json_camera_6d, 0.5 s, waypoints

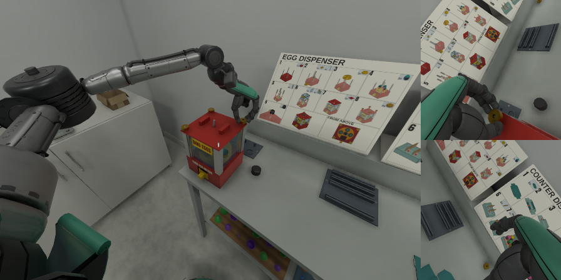R 580 83 199, 4 76 65, 16 -64 75, 96, tips 15 -12 123, 24 106 124, 6 106 126, -10 41 66, -22 39 60. L 112 -73 508, 5 74 67, -97 19 -15, 18, tips 15 -28 125, 24 -61 125, 7 -62 125, -10 -43 56, -22 -42 51. Base. Head 25 34. Camera 1309, -5 -76 -65
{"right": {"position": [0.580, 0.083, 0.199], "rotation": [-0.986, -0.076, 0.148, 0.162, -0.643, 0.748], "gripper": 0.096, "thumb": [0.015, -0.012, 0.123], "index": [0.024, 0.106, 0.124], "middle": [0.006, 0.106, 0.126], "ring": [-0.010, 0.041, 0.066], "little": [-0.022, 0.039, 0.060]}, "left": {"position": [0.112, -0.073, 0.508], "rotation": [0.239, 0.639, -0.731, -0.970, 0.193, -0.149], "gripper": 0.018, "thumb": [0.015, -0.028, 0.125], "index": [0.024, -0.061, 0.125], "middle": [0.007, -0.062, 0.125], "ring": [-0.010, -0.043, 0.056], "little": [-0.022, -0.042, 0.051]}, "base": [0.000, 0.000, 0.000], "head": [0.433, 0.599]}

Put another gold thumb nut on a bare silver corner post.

{"right": {"position": [0.581, 0.083, 0.200], "rotation": [-0.986, -0.077, 0.148, 0.162, -0.643, 0.749], "gripper": 0.096, "thumb": [0.015, -0.012, 0.123], "index": [0.024, 0.106, 0.124], "middle": [0.006, 0.106, 0.126], "ring": [-0.010, 0.041, 0.065], "little": [-0.021, 0.039, 0.060]}, "left": {"position": [0.114, -0.070, 0.507], "rotation": [-0.746, 0.471, -0.472, -0.664, -0.469, 0.582], "gripper": 0.003, "thumb": [0.016, -0.039, 0.122], "index": [0.023, -0.057, 0.123], "middle": [0.007, -0.059, 0.124], "ring": [-0.010, -0.043, 0.055], "little": [-0.021, -0.041, 0.051]}, "base": [0.000, 0.000, 0.000], "head": [0.431, 0.599]}
